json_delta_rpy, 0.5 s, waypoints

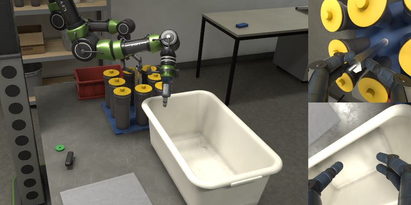R 477 -481 333, -1 1 -100, 43 90 0, 61, tips 0 -39 145, 12 39 147, -12 38 146. L 482 -63 273, 48 -12 -87, -85 19 -50, 18, tips 0 18 143, 12 -16 145, -12 -19 146. Base. Camera -24 -1627 1038, 32 80 -50, 94 -35 4

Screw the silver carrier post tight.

{"right": {"position": {"x": 0.6, "y": 0.0, "z": -0.3}, "grip": 0.49, "thumb": {"thumb_x": 0.0, "thumb_y": 0.3, "thumb_z": 0.0}, "index": {"index_x": 0.0, "index_y": 0.3, "index_z": 0.0}, "middle": {"middle_x": 0.0, "middle_y": 0.3, "middle_z": 0.0}}, "left": {"position": {"x": 5.4, "y": 5.0, "z": 0.0}, "rotation": {"roll": 0.5, "pitch": -0.3, "yaw": -74.5}, "grip": 0.03, "thumb": {"thumb_x": 0.0, "thumb_y": -21.4, "thumb_z": -9.7}, "index": {"index_x": 0.0, "index_y": 13.7, "index_z": -5.9}, "middle": {"middle_x": 0.0, "middle_y": 18.9, "middle_z": -7.0}}, "base": {"forward": 0.1, "left": 0.1, "turn_left": 0.0}}
